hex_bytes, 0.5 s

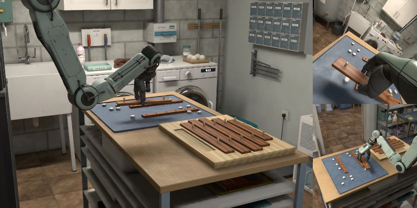R -70 477 1796, 1 100 1, -25 -1 97, 35, tips 19 29 148, 31 83 150, 8 83 150, -13 49 71. Base. Camera 568, 0 27 96, 100 0 0

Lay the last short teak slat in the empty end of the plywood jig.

67535C7C47DE7CEC81D2D8008008008008008008008008007FF8237E1800800800
